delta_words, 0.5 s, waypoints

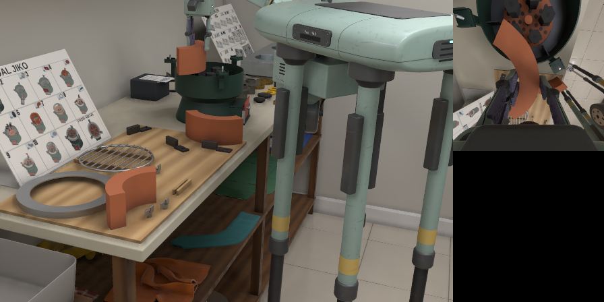R -77 331 1854, 0 100 -1, 96 0 -27, 38. Base. Camera 606, 1 35 94, 100 -3 0

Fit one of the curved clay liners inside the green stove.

R right 121 up 3 away 98 tipaway 1 ccw 4 close 11 B500500500
